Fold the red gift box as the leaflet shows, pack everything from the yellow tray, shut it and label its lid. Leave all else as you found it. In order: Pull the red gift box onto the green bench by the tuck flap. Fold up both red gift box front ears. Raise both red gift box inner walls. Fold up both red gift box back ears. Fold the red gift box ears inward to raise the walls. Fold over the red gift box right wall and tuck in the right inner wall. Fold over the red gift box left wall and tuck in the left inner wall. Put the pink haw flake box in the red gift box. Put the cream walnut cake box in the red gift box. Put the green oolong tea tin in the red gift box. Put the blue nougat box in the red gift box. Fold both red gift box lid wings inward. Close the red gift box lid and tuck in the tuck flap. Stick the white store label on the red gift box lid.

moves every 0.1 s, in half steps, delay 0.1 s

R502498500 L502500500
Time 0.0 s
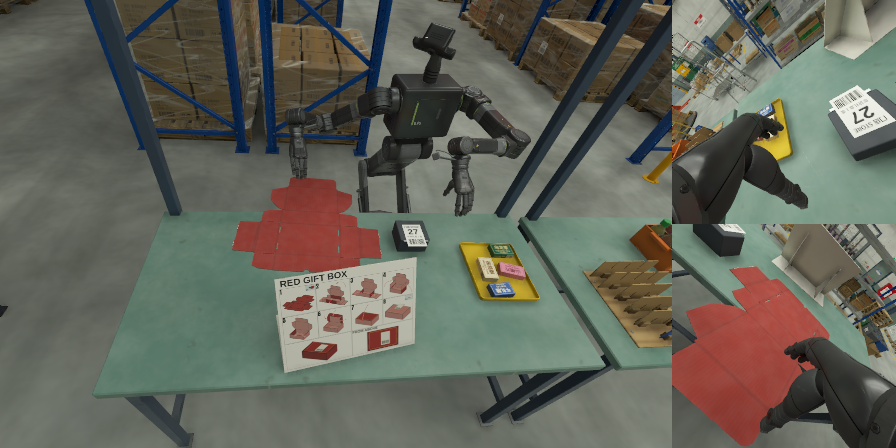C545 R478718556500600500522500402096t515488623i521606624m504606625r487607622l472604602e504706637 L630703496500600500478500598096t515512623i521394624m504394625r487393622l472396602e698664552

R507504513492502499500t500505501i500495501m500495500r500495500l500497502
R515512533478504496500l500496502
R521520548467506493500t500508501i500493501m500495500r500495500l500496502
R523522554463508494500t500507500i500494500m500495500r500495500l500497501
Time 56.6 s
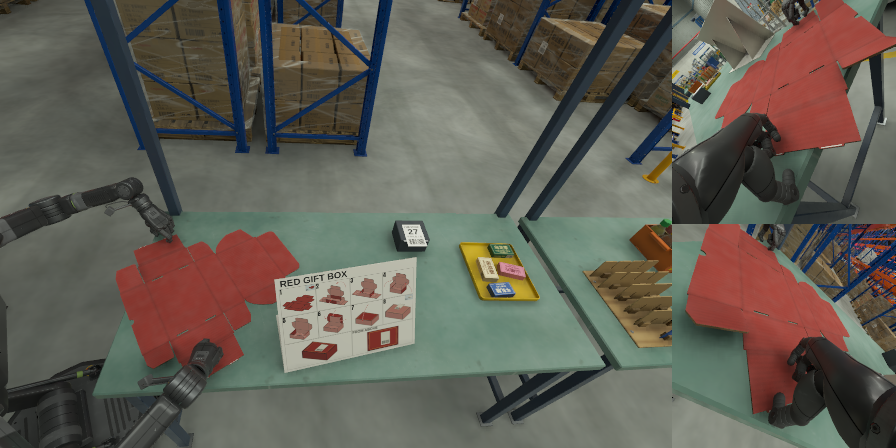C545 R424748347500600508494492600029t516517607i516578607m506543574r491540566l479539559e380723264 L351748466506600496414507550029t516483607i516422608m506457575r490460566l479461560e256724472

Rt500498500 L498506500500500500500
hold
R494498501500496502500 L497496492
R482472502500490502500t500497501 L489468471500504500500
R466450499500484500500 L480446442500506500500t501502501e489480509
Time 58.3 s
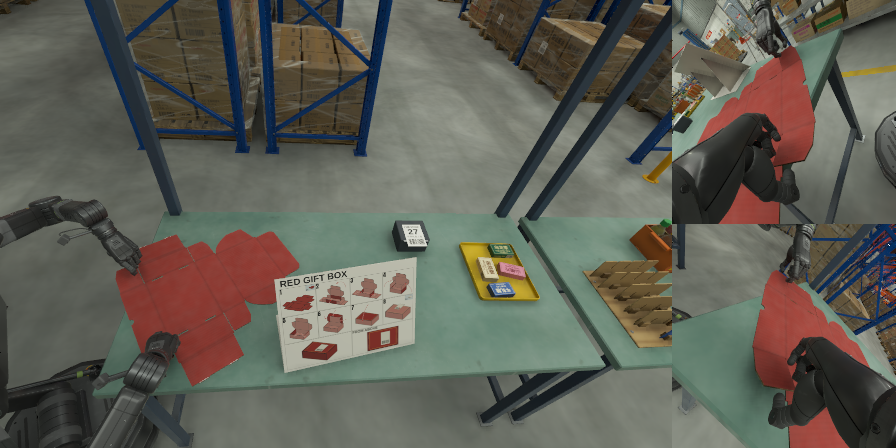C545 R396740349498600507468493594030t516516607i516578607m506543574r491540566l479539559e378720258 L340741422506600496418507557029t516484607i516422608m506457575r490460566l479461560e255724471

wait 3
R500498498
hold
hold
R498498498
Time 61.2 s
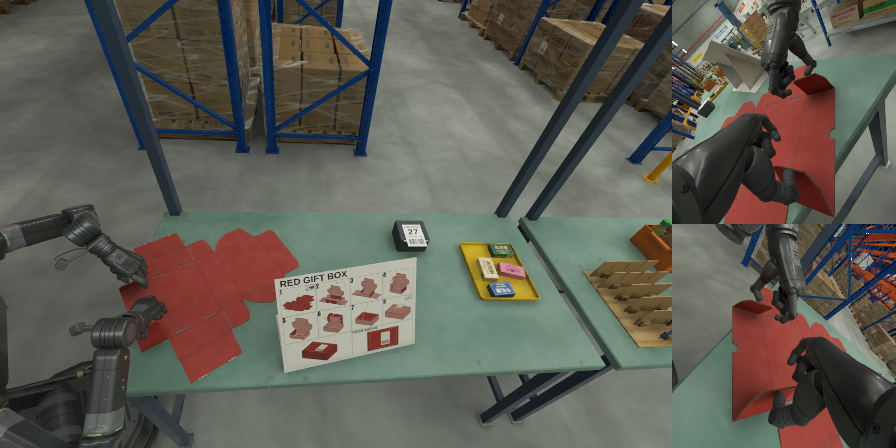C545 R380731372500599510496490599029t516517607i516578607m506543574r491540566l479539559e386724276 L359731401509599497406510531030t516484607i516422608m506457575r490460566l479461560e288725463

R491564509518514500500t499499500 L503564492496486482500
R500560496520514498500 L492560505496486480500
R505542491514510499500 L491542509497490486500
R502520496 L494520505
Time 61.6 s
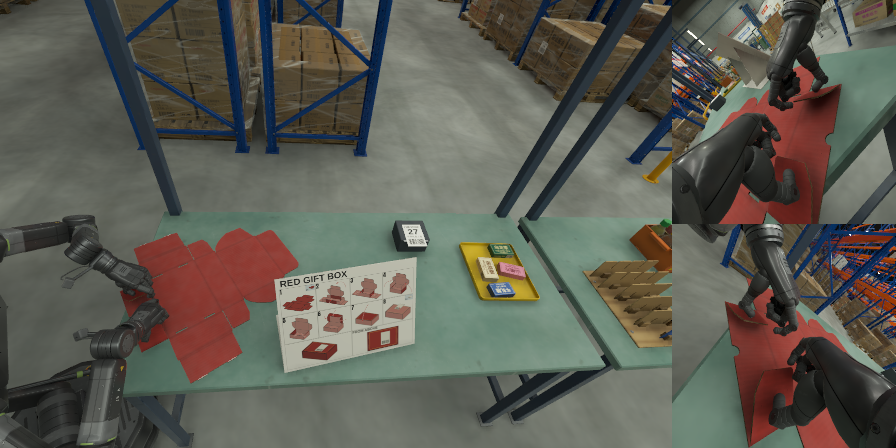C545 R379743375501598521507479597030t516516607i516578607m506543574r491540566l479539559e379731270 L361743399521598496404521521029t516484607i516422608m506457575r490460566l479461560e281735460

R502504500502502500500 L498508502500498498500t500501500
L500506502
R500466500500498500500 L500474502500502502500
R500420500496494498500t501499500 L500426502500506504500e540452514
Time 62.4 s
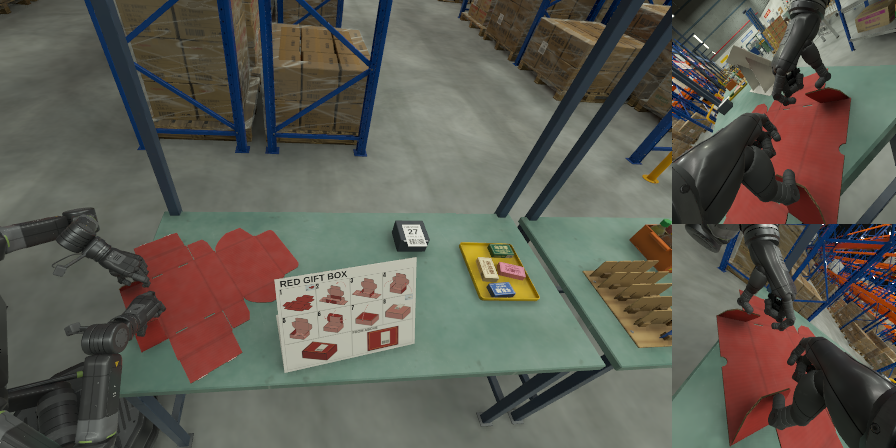C545 R380726374501598522504478598031t516515607i516578607m506543574r491540566l479539559e385724274 L361726400521598495405521523030t516484607i516422608m506457575r490460566l479461560e288724463

R583464464492488499500 L487466594503512508500
R592508459492490501500 L486510604503510506500
R596542456492492501500 L485542608501508506500
R594554459494492499500 L484552604501508506500
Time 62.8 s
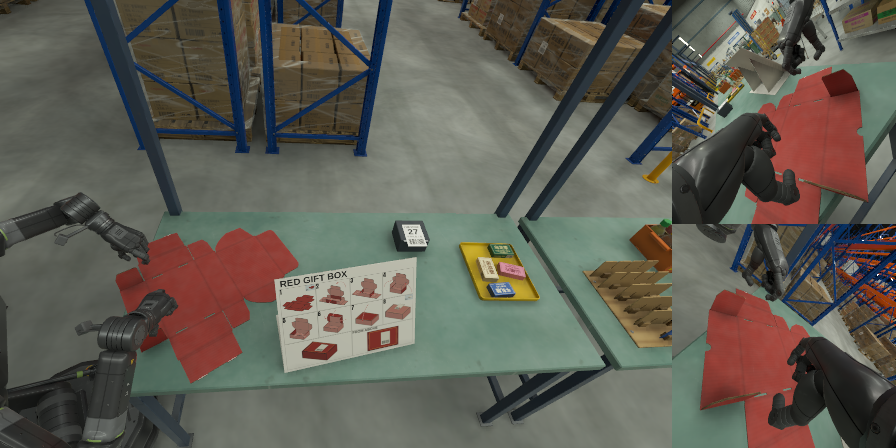C545 R396718367500599516496484599030t516516607i516578607m506543574r491540566l479539559e387718274 L358718417515599496406516531030t516484607i516422608m506457575r490460566l479461560e279718469

R592558459496494498500 L486558602503508506500
R590558459496494498500 L486558602502508504500
R592558457494494499500 L486558602502506504500
R592558459494492499500 L486558602502506504500
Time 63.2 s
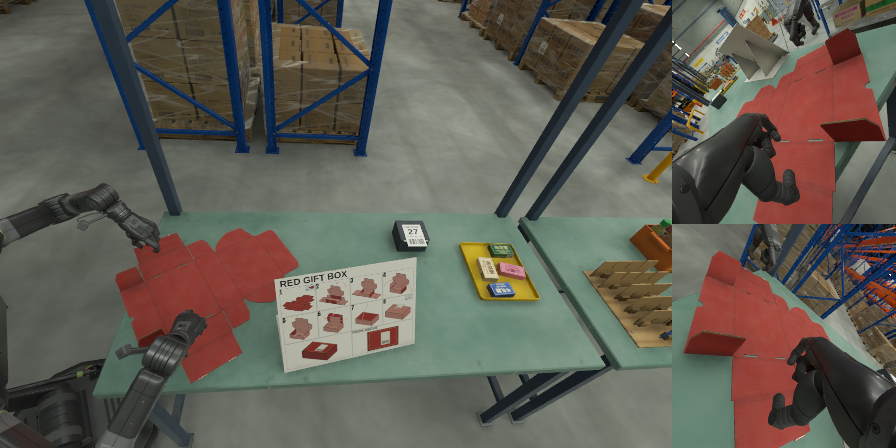C545 R415730359499599512492487599030t516516607i516578607m506543574r491540566l479539559e385720271 L355730438511599496408512536030t516484607i516422608m506457575r490460566l479461560e263721472

R583558464494492499500 L487560592503506506500
R569556467496494496500 L490558577502506504500
R546552477496496496500 L491552551502506504500
R521546488496496498500 L494546525
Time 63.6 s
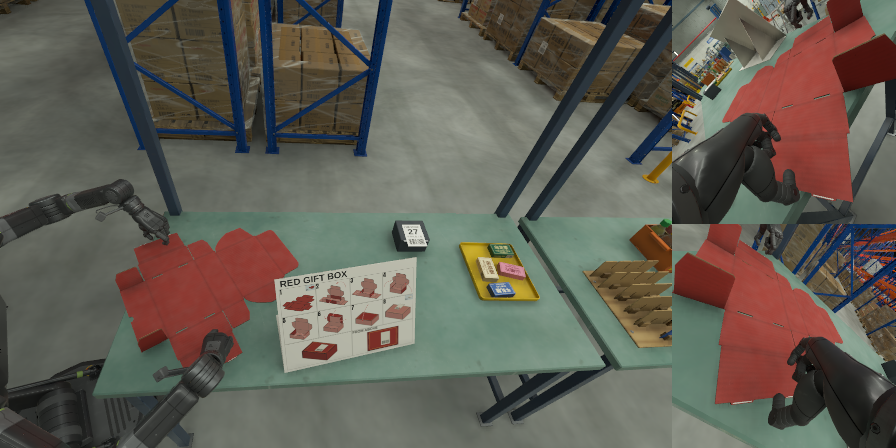C545 R433742351498600509486491599030t516516607i516578607m506543574r491540566l479539559e387721275 L353742457508600496409508540030t516484607i516422608m506457575r490460566l479461560e256723472

R504530498 L497530506
R498512500 L498512500
hold
hold
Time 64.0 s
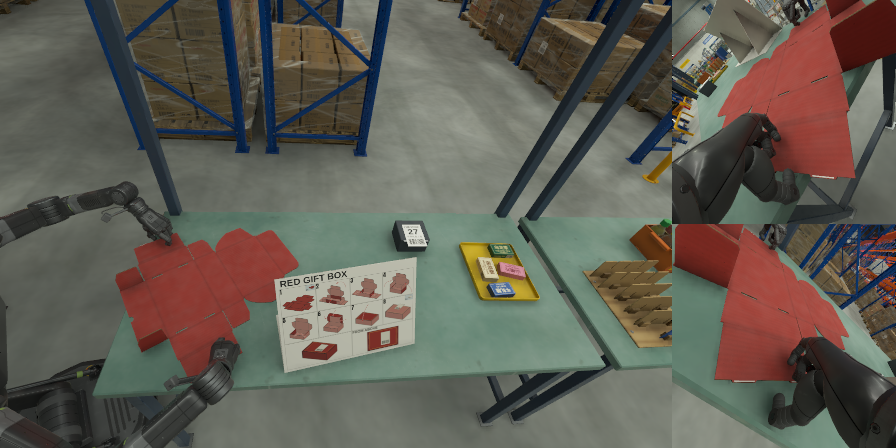C545 R436748349499600507484493598030t516516607i516578607m506543574r491540566l479539559e386723276 L352748461507600497409507542029t516483607i516422608m506457575r490460566l479461560e255724471

R498502504 L500502500500502500500
R495502507 L498494500
R493502507t499500500 L497494506
R491502507 L495496511
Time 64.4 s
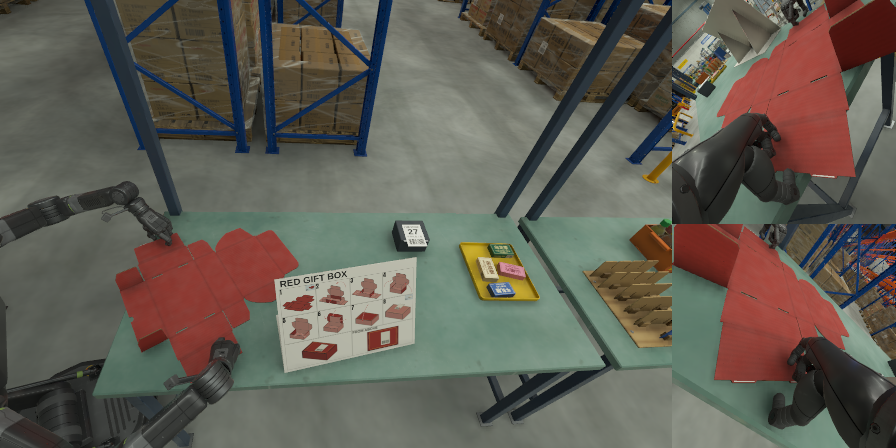C545 R436748350499600507485493599030t516516607i516578607m506543574r491540566l479539559e387723276 L352748461506600497410507543029t516484607i516422608m506457575r490460566l479461560e255724471

R491502507 L495504509
R491502507500502500500 L498510502
L500508500
Rt501499500
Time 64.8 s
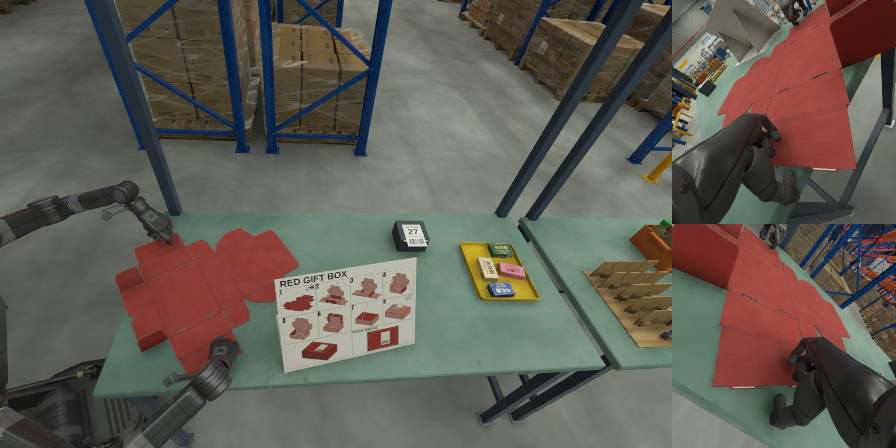C545 R435748351499600507485493599030t515516607i516578607m506543574r491540566l479539559e386723276 L351748463507600497410507542030t516484607i516422608m506457575r490460566l479461560e254724471

Rt502499500
L500506498t499500500
hold
R492502505 L502506496
R489500513t502499500 L507504489
R488500517 L511504487
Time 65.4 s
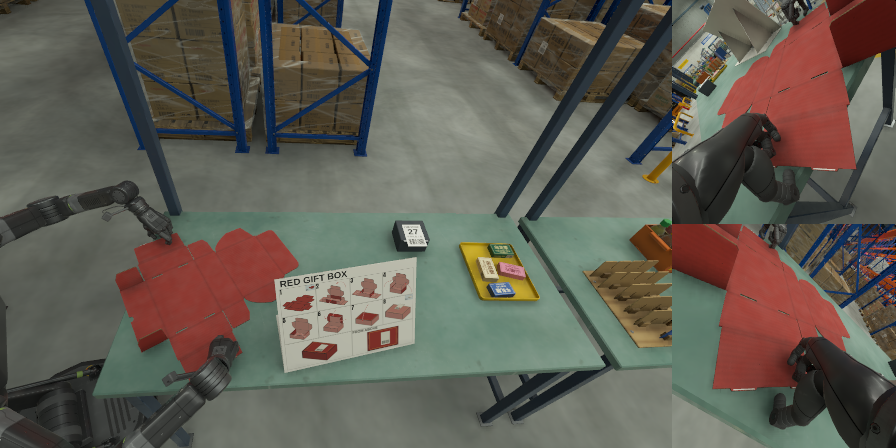C545 R434748351500600507485493599030t515516607i516578607m506543574r491540566l479539559e386723276 L351748463506600498410507542029t516484607i516422608m506457575r490460566l479461560e254724471

R489500513t502499500 L509504487
R488500501502502500500 L507504489500502500500
R483500488502504502500t502500500 L511504487498506500500t501500500
R478502476502508502500 L515504486498508500500t502499500
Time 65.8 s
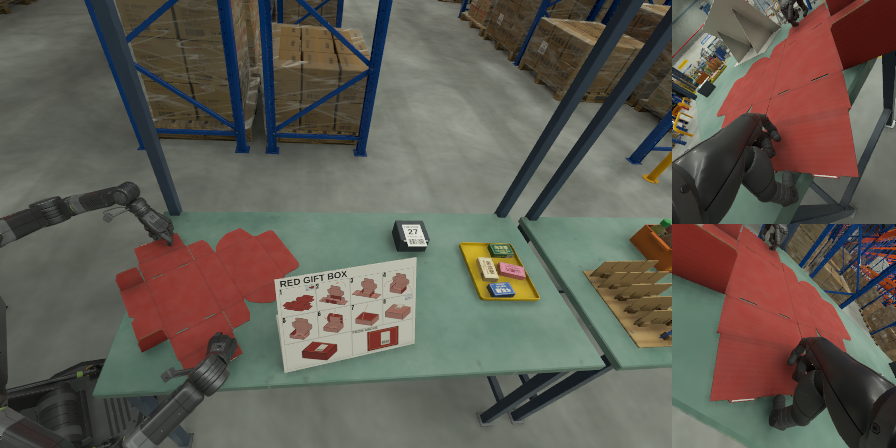C545 R433748353500600507485493599031t515515607i516578607m506543574r491540566l479539559e386724276 L353748461506600498410506543031t514485607i516422608m506457575r490460566l479461560e256725471

R475502472500510502500 L517504484498510500500
R480496478t503501500 L515500484t503498500
R487488489 L509492489500504498500
R492476501502502500500 L505480489t503497499
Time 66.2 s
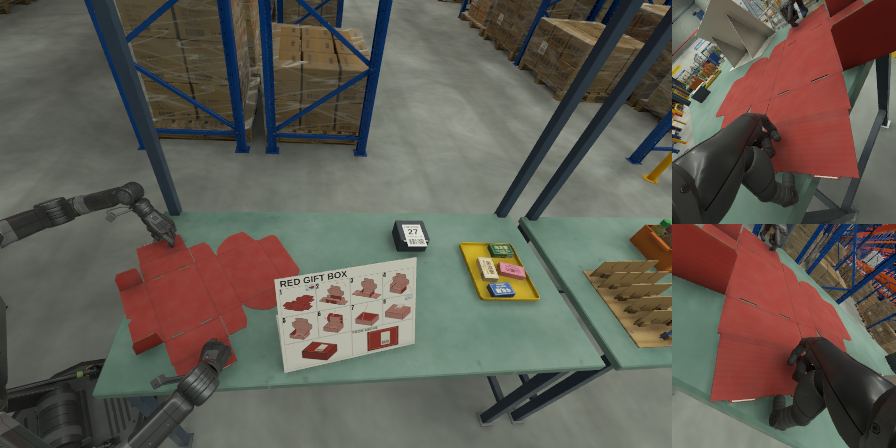C545 R430748348500600506490494599031t515515607i516578607m506543574r491540566l479539559e383723269 L356748460505600497412506548031t514486608i516422608m506457575r490460566l479461560e260725471

R491464507t503502499 L503466490
R487454513 L504454483
R482446522t503503498 L512446475t503496498
R475446533t503504497 L519446466
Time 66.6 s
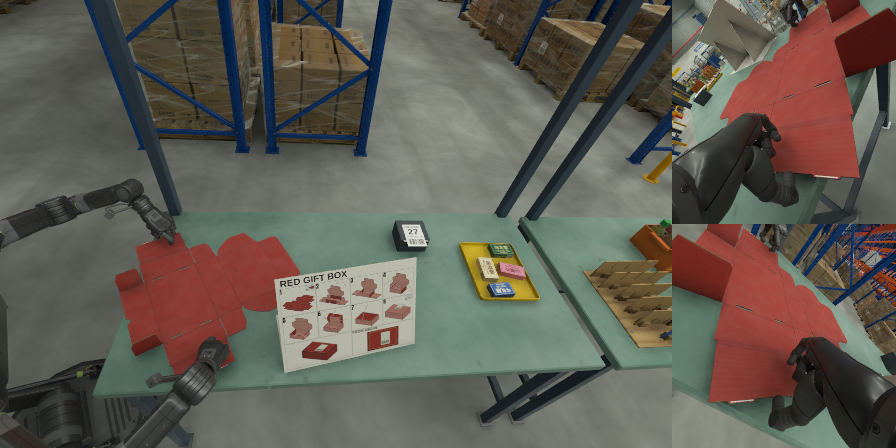C545 R429742348500600507491493599032t516514608i516578607m506543574r491540566l479539559e384722269 L357743459506600497413507548031t515486608i516422608m506457575r490460566l479461560e262723471

R472450541 L524452457t504496498
R474464539t503504498 L522466460t504496498
R482486526 L515486472t504496498
R498510500 L500510498
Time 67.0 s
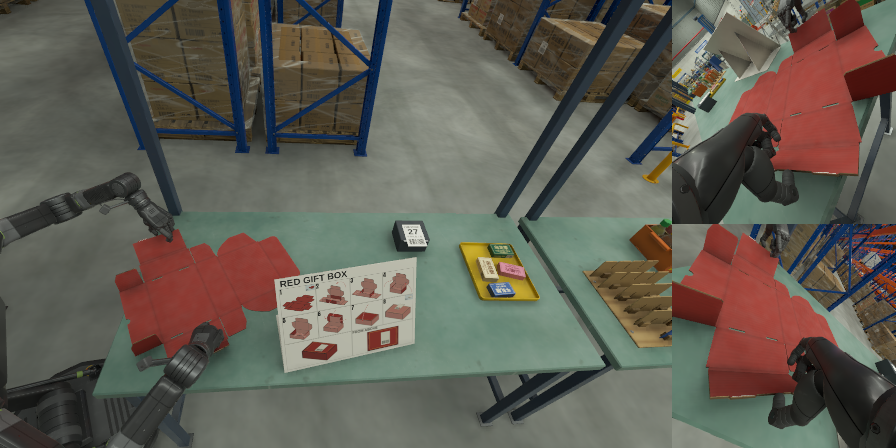C545 R425732353500600507491493599029t517517607i516578607m506543574r491540566l479539559e387719273 L360732453506600497413507548029t515483607i516422608m506457575r490460566l479461560e268720471

R514532475 L482532524t503499499
R523552464 L476554539t502501500
R525564465e483512474 L478568538
R520556478t500499500e488510483 L485558528t501501500
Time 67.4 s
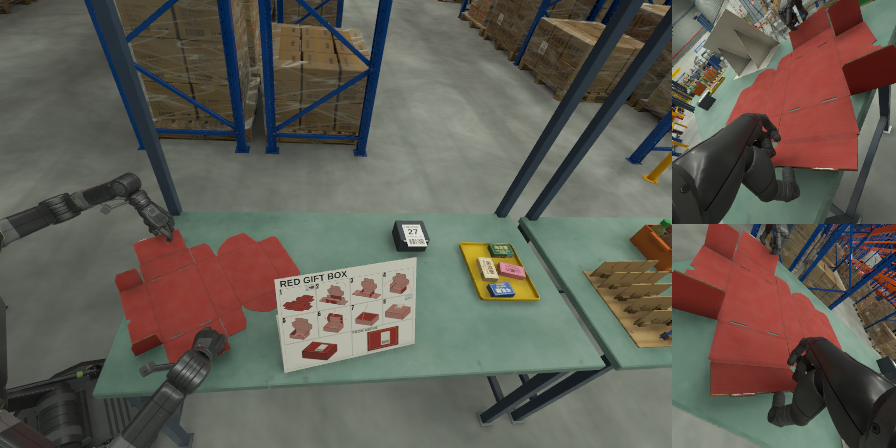C545 R428737349500600507491493599028t517518606i516578607m506543574r491540566l479539559e385720271 L358737457506600497413507548027t517481606i516422608m506457575r490460566l479461560e265721472

L493530513t500501500
R500504496t499499500
Rt498499500 Lt498502501
hold
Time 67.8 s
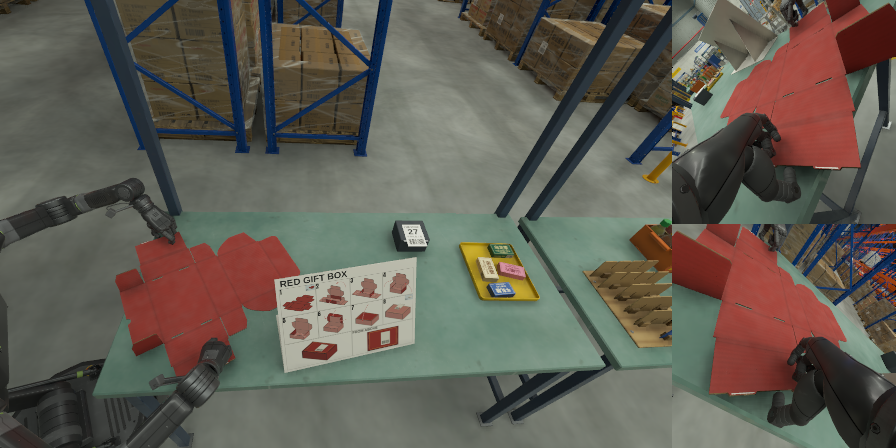C545 R431744347499600507491493599029t517517606i516578607m506543574r491540566l479539559e384722269 L356744461506600497413507548028t518483606i516422608m506457575r490460566l479461560e261724471

hold
Rt500499500
hold
L500498498
hold
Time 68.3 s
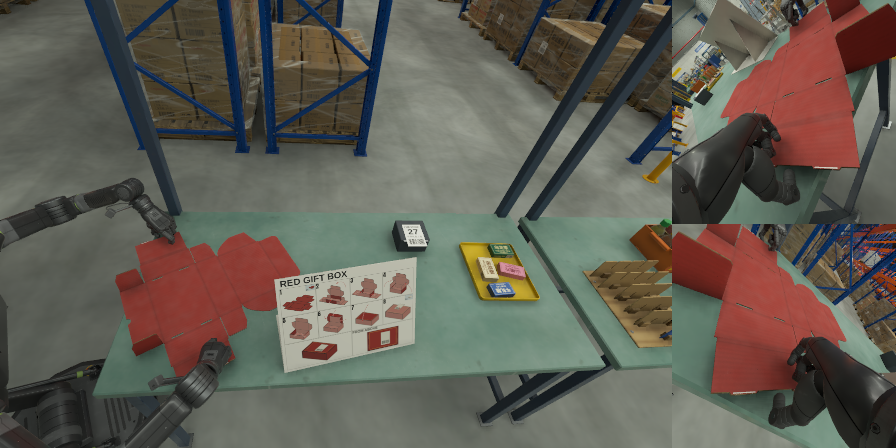C545 R431744346500600507491493599030t516516607i516578607m506543574r491540566l479539559e384721268 L356744461506600497413507548030t516484607i516422608m506457575r490460566l479461560e261724471

R498498500
L498500500
hold
R498500500 L498502500
R500510502 L500510498
R498522504 L503522494
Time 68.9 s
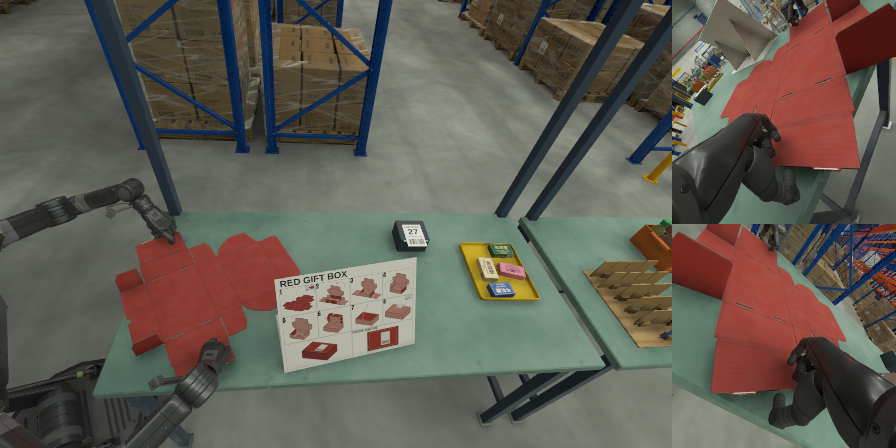C545 R431744347500600507491493599030t516516607i516578607m506543574r491540566l479539559e384721268 L356745460506600497413507548030t516484607i516422608m506457575r490460566l479461560e261724471

R490520519 L512522481
R479508530 L519510468
R477480530i500500501 L517482466t500499499e524492500
R482450524 L513454473
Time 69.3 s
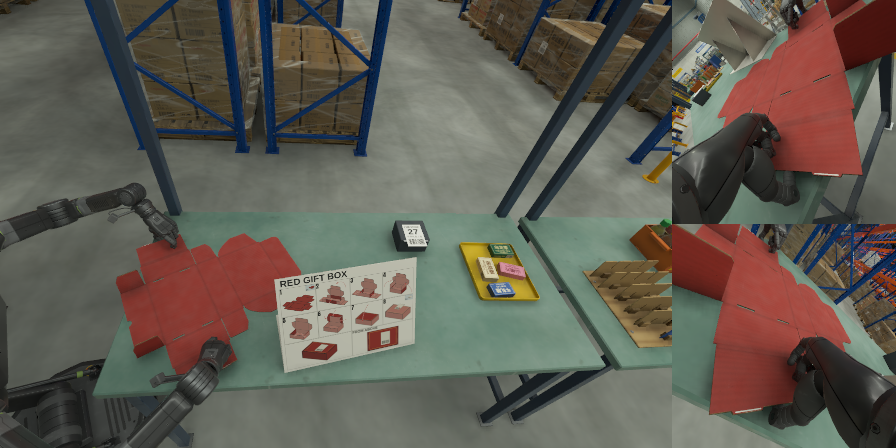C545 R429748350500600507491493599030t516516607i516578607m506543574r491540566l479539559e383723270 L359748457507600497413507548030t516485608i516423607m506457575r490460566l479461560e263726470

R484426524 L514424477
R479412528 L515412470
R472408539 L524408459
R465412550 L531412449
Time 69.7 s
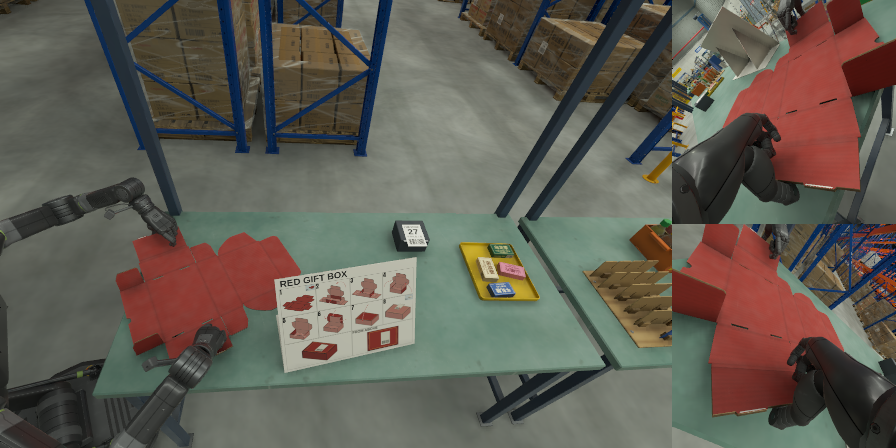C545 R426735355500600507491493599030t516516607i516578608m506543574r491540566l479539559e387720274 L362735452506600497413507548030t516484607i516422608m506457575r490460566l479461560e269721471

R458422562 L538424438
R453432571 L543434429
R447446578 L548446421
R447460578t501501500r499500499 L546460421
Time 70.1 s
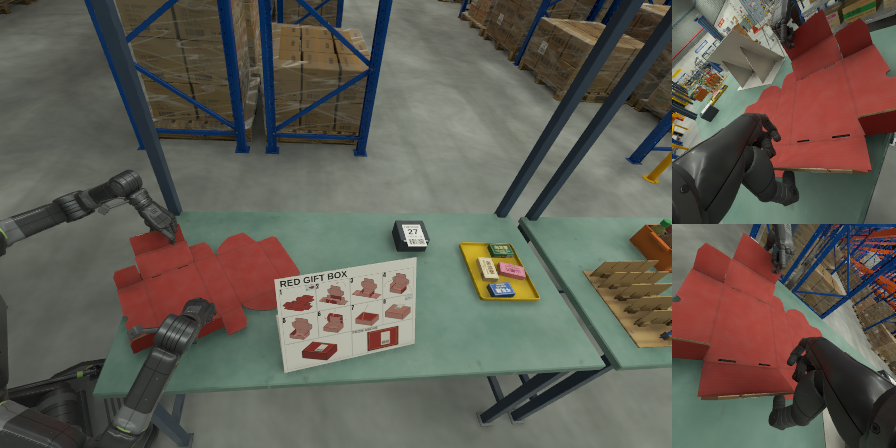C545 R418719367500600507491493599031t515515607i516578608m506543574r491540567l479539559e392715284 L370720440506600497413507548030t515485607i516422608m506457575r490460566l479461560e283714469

R461476556 L533476443r499500500
R480490526t502502499 L514490475t502498499
R503502490 L491500511t503498499
R521508464t503503498 L473508537
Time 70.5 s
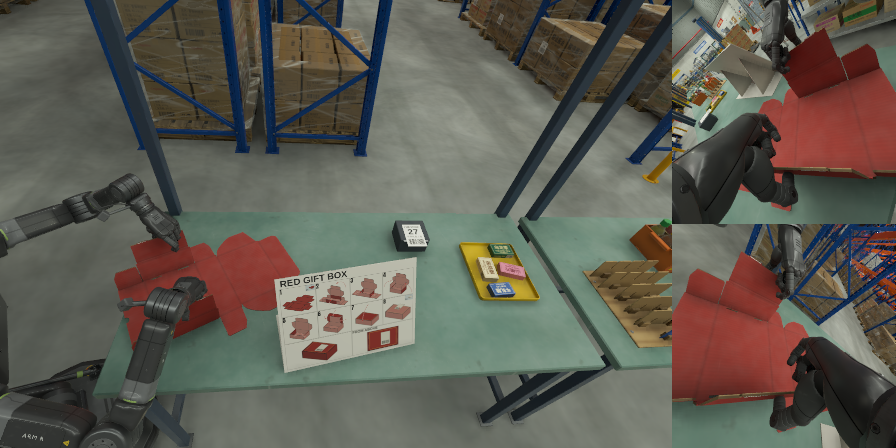C545 R410714378500600507491493599031t514514608i516578608m506543574r490541567l479539559e394714294 L378714429506600497413506549031t514485607i516422608m506457575r490459567l479461560e294710465

R529512449 L465512550t503498499
R529514449 L465514550498498500500t503498499
R530520453t502502499 L468520547
R530528455t501501499r501499499 L468528545
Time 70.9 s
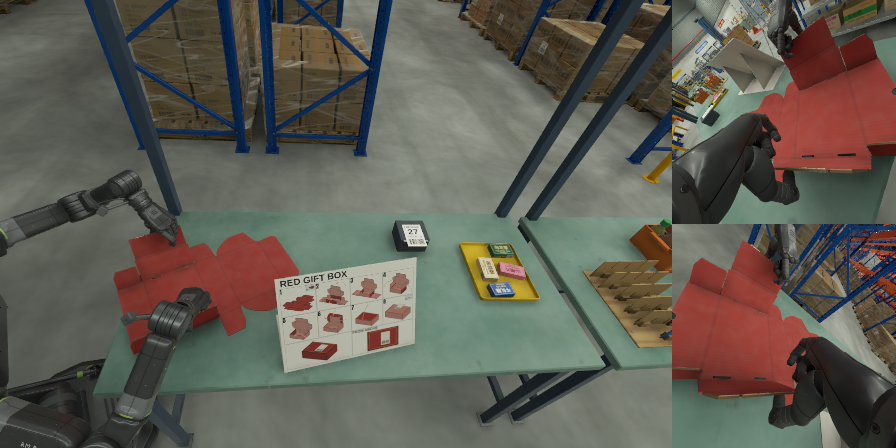C545 R416716370500600507491493599029t516517607i516578608m506543574r490540566l479539559e393715287 L372717437506600497413507548029t516483607i516422608m506457575r490460566l478461560e286713468

R526532455 L470532543r501500499
R528532453t500499500 L468534547t499501500r501500500e453512513
R536544440 L460546560
R546550437t499498501r500501501 L461552570
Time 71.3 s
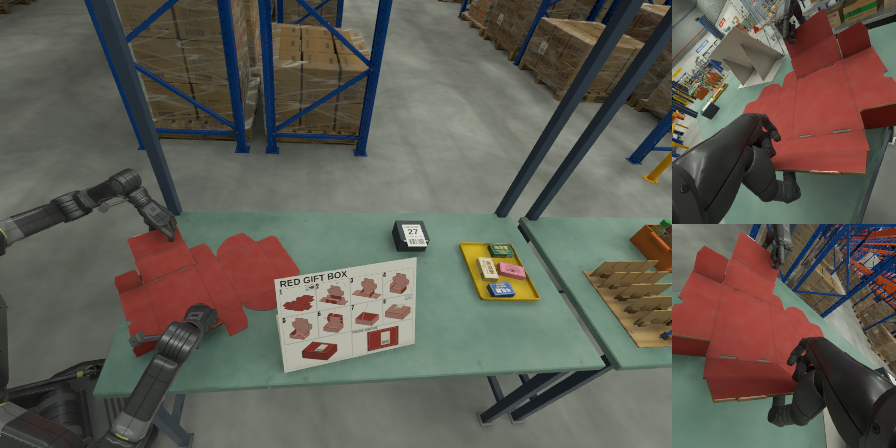C545 R422723360500600507491493599028t517518606i516578608m506543574r491539565l479539559e390717279 L366723446506600496412507548028t518483606i516422608m506457575r490460566l478461560e277716471

R558528476500496500500 L500528566500504500500
R567492526500494500500 L549492551500506500500t499501500
R555462565500492500500 L579462524500508500500
R534446579498492498500 L585448502502508500500
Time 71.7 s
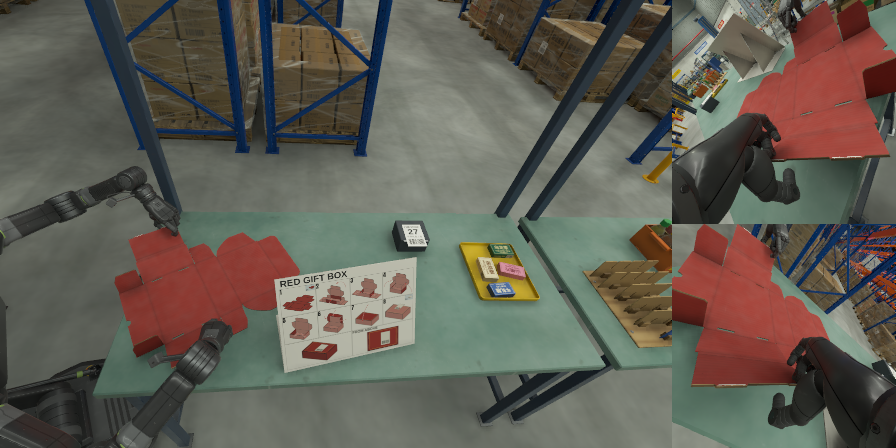C545 R434728356499600508489492599030t516516607i516578608m506543574r491540566l479539559e391717281 L366729459506600496414507550029t516483607i516422608m506457575r491460566l479461560e275717471

R520440584498492498500 L583442486502508500500
R516452581500492498500 L579452482502508500500
R512502565500490498500 L563504486502508500500
R508558541500490498500 L541558492502508498500
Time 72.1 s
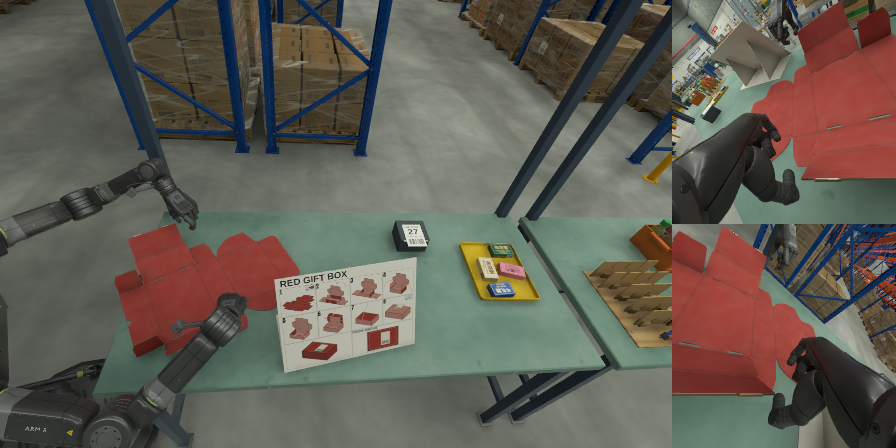C545 R440719372498600507483493598030t516516607i516578608m506543574r491540566l479539559e396708301 L383719458505600496417507555030t516484607i516422608m506457575r491460566l479461560e294707465

R504592520500492500500e493536509 L518594498500508498500
R501596506502494500500e492540497 L504596500500508498500
R498588500502494498500 L498590498500506500500
R496576498500494498500 L496574498500504500500
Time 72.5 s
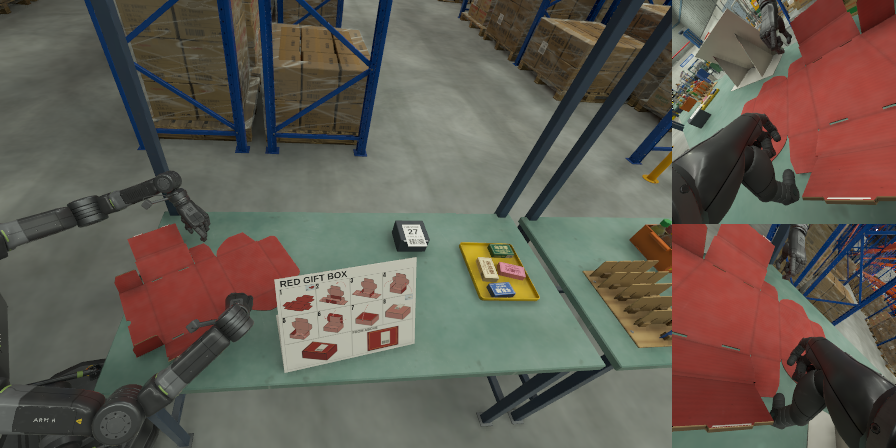C545 R442734378498600507477493597030t516516607i516578608m506543574r491540566l479539559e395713305 L390735457505600496420507560030t516484607i516422608m506457575r491460566l479461560e298713461

R496560500500496500500 L496560498500504500500
R498544500500498500500 L496546500
R498522500 L498522500500502498500
L498506500
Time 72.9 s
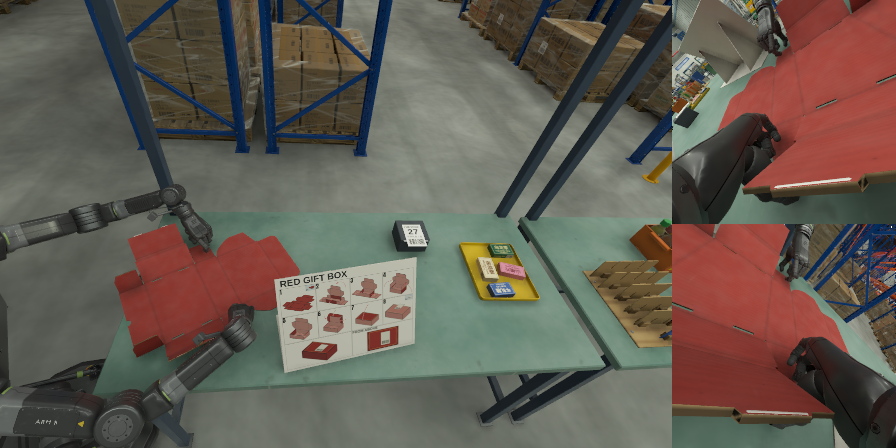C545 R441748378498600507474493596030t516516607i516578608m506543574r491540566l479539559e393718305 L389748457505600495422507562029t516484607i516422608m506457575r491460566l479461560e297719460

L498506500500500500500
hold
hold
R495502509500498500500t500499500 L503506490500498500500
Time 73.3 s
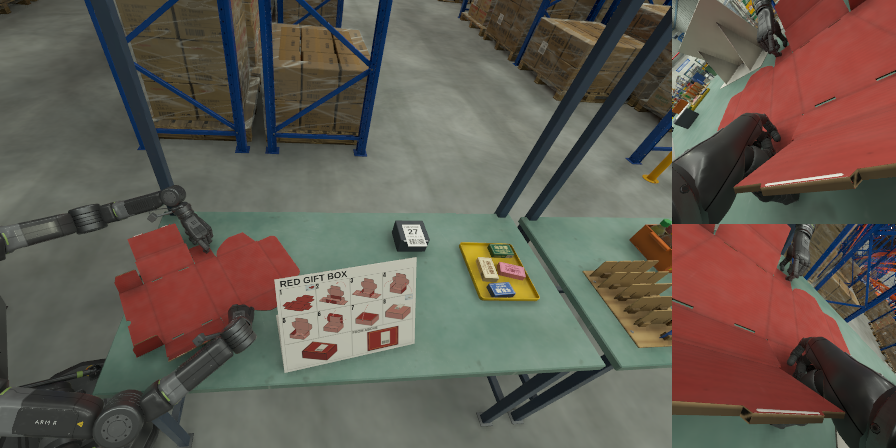C545 R441748378499600507474493596030t516516607i516578608m506543574r491540566l479539559e393719305 L389748457506600496422507562029t516484607i516422608m506457575r491460566l479461560e297719460

R492502517500496500500 L506506479
R492500517 L506504477498498500500
R493500511 L505502485t501501501
R495492507 L503496490
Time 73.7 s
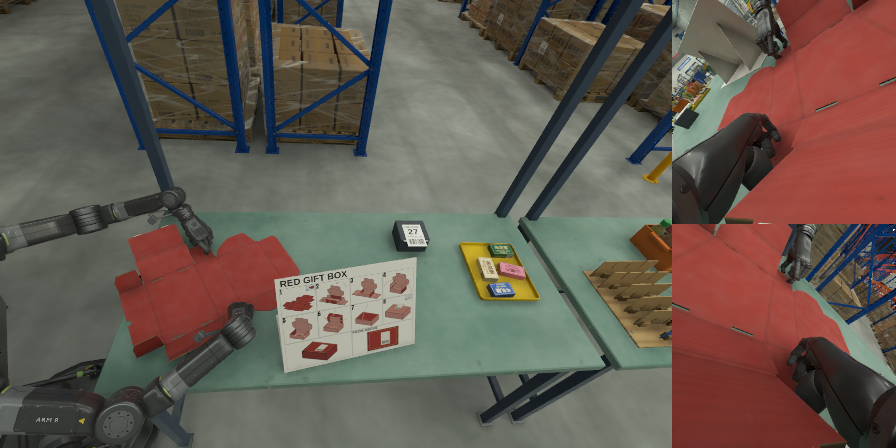C545 R441748380499600507472493596031t516515607i516578608m506543574r491540566l479539559e393718307 L390748455506600496421507561030t514484607i516422608m506457575r491460566l479461560e297720459

R495484507 L501488492e502492504
R495470507502502502500t501502499 L501476490500498500500t503499500
R491458509502504500500 L503460490500496498500
R487448515502508500500t501503498 L506448483498492498500t502498498
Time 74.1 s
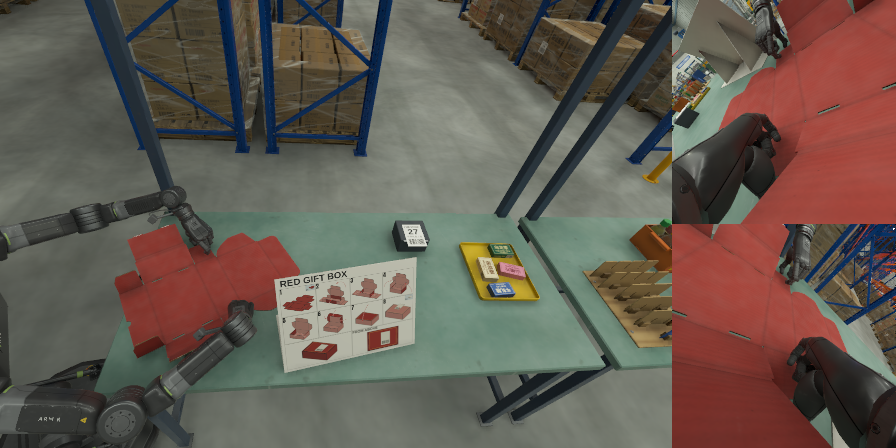C545 R441745381498600507473493596032t515514608i516578608m506543574r491540566l479539559e394718307 L391746454505600496421506560032t515486609i516422608m506457575r491460566l479461560e297719460

R482446522502510500500t501504498 L512446477498490498500t502497498
R479448530502512502500 L519448468498488498500
R475456537502512502500 L524454461498488498500t503496498
R472466543502510502500t502503499 L528464457498488498500
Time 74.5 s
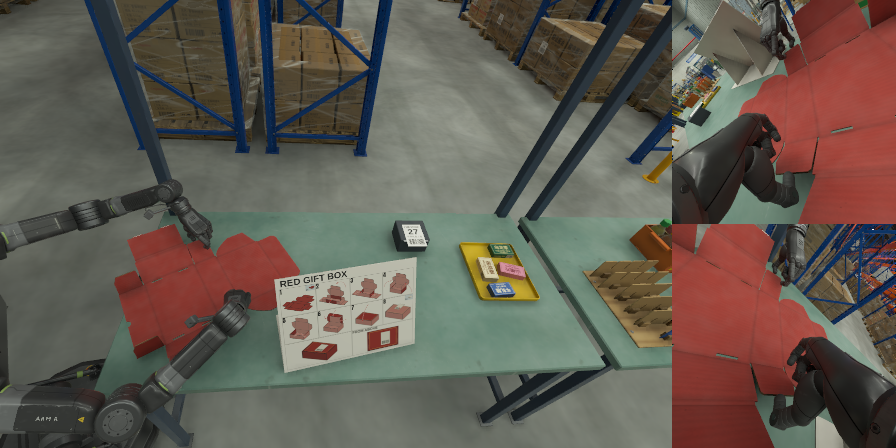C545 R438735384499600508480492598030t515516607i516578608m506543574r491540566l479539559e395715308 L393735451507600496417508555032t514486607i516422608m506457575r491460566l479461560e299715460

R470474547502512502500 L530474453498488498500t504496498
R471484549502514502500t502501499e499500512 L531486451498486498500
R471490549502516500500t502500500 L533494450498484498500
R470498547502516500500t501499500 L534502452500484498500t502502500
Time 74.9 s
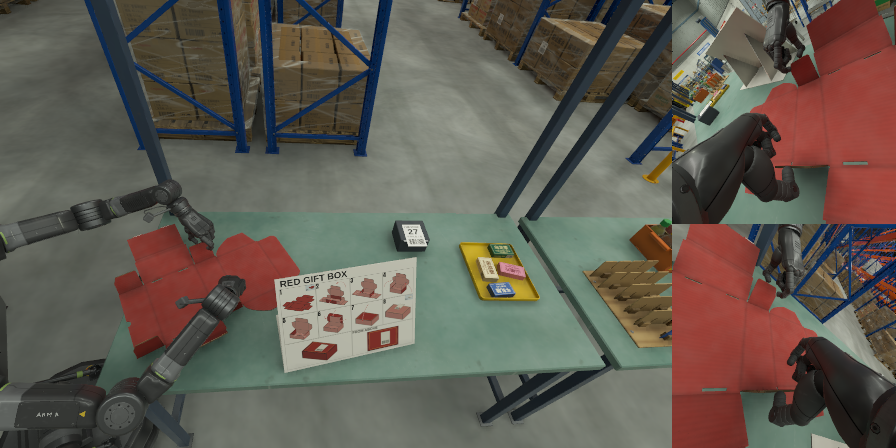C545 R433729393499600509489491599027t517519606i516578608m506543574r491540566l479539559e395714311 L399729443508600496412509547026t517480605i516422608m506457575r491460566l479461560e304712457

R468506547502516500500t500498500 L532510455500482498500
R470512545502518500500 L528516457500482498500t500504501
R472522543504518500500t499497501 L524522459498482496500t500504501
R477538534510516499500 L519536466497484490500t499503501
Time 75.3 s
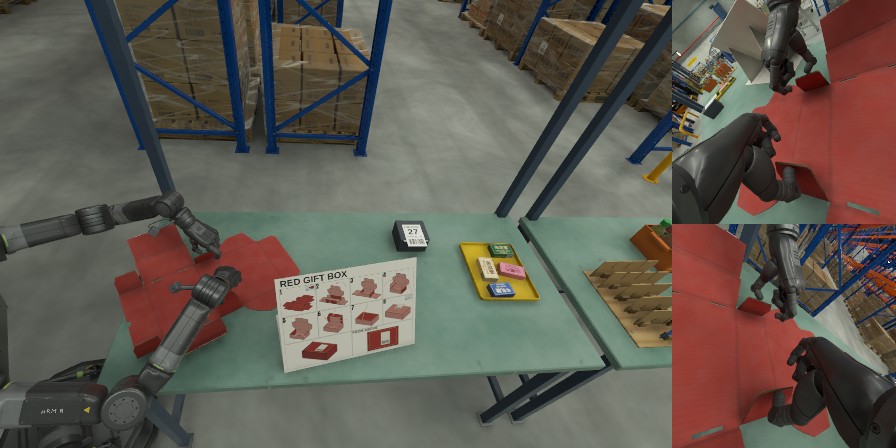C545 R428731403500600510500490600028t517518606i516578608m506543574r491540566l479539559e394716313 L406731434509600497407509536028t518482606i516422608m506457575r491460566l479461560e308713453

R482556522516514498500t499498500 L512554479494486484500t499503500e480548498
R494562505520516498500 L502564496494486480500e464558506
R501556492520514498500t499499500 L493558509494486480500t499501500e459556508
R503534492512508499500 L491536507497490488500
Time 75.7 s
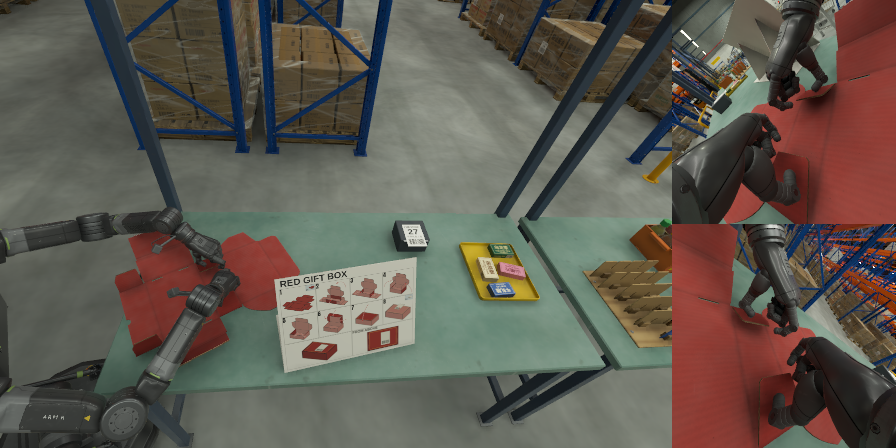C545 R426742406503598521511479597030t516516607i516578608m506543574r491540566l479539559e391726310 L409743431520598495406520526030t517485607i516422608m506457575r491460566l479461560e305721453

R502514496 L494514503
R500502500
R500496502500498500500 L500500502500502502500t500501500
R509462507494488499500 L509468509503514506500
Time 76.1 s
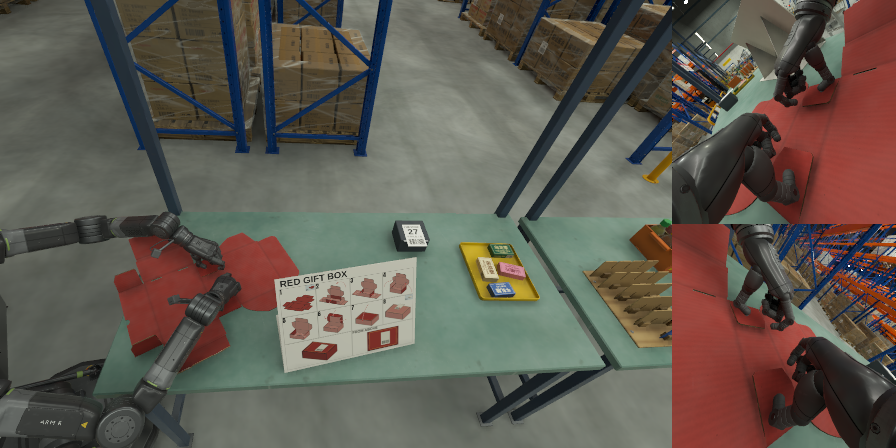C545 R426745406503597524513476596030t516515607i516578608m506543574r491540566l479539559e389730306 L408745431523597494406524523030t516484607i516422608m506457575r491460566l479461560e301725453

R517422510488476499500 L516428517507526511500
R518398502484468498500 L508398519507532513500
R515402484482466498500t500501500 L492400521508534515500
R513408465482466498500 L472408527508534515500t500499500
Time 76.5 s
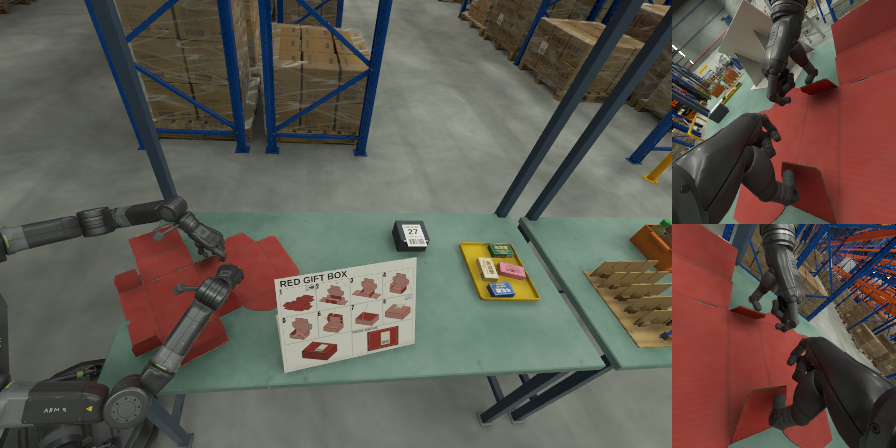C545 R430731406501599516496484599031t516515607i516578608m506543574r491540566l479539559e393719314 L410731435514599495410515540030t516485607i516422608m506457575r491460566l479461560e308714452

R509414451484468498500 L457414528507534513500
R508418439484468498500 L445418534507532513500
R506426437484470500500 L443426534508530515500
R504452459488480499500 L462452522505518510500
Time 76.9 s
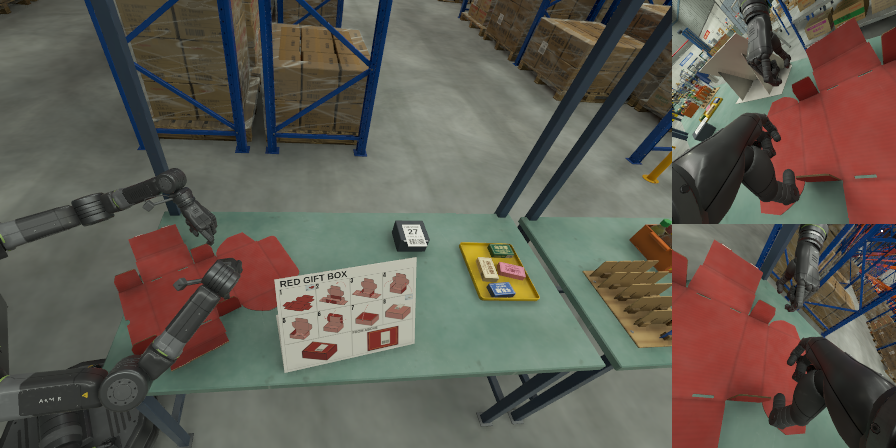C545 R432713395500600504473496596030t516516607i516578608m506543574r491540566l479539559e396702319 L401714441503600498421504561029t516484607i516422608m506457575r491460566l479461560e312700453

R500482484 L483480508502508504500
hold
hold
hold
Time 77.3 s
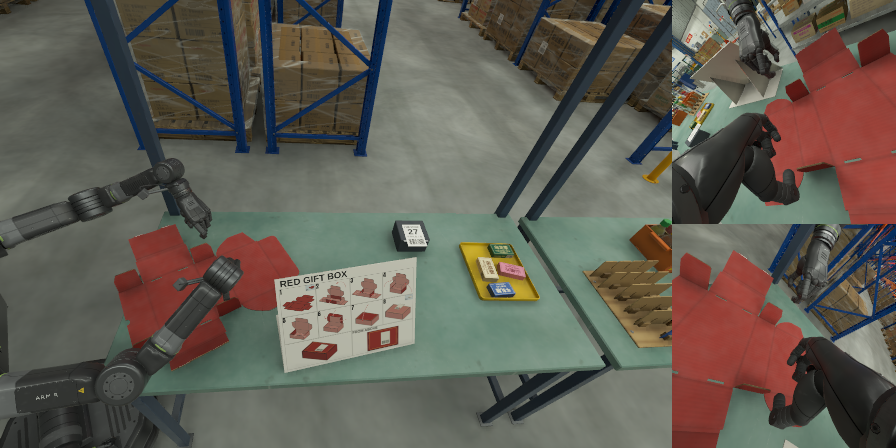C545 R433710391500600500467500594030t516516607i516578608m506543574r491540566l479539559e396696321 L398710443500600500425500566029t516484607i516422608m506457575r491460566l479461560e312694453

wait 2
R496498500
L496498500
hold
L496498498
hold
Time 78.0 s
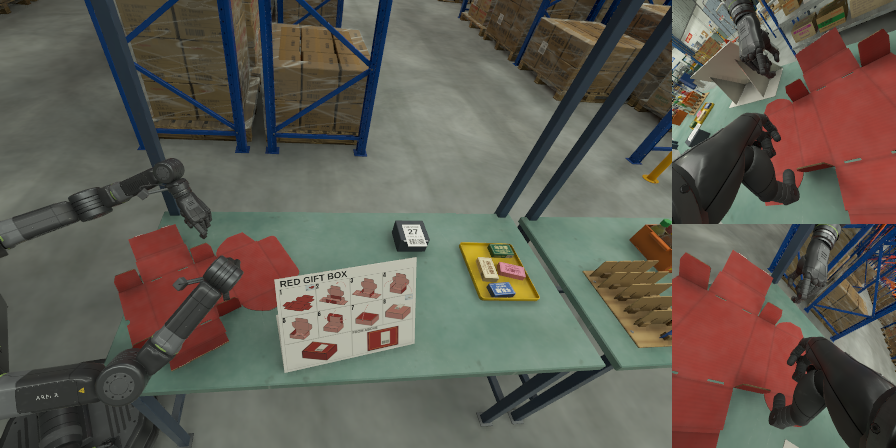C545 R433710391500600500467500594030t516516607i516578608m506543574r491540566l479539559e396696321 L398710443500600500424500566029t516484607i516422608m506457575r491460566l479461560e312694453

hold
Lt500501501i500499502
Lt501505508i500493510m499499511r499501505l501500501
Lt502513515i502483516m498485535r499499525l501503513
Lt499522514i504479513m498463546r497474550l499491537
Lt498521508i505485506m499443536r497446549l493458546
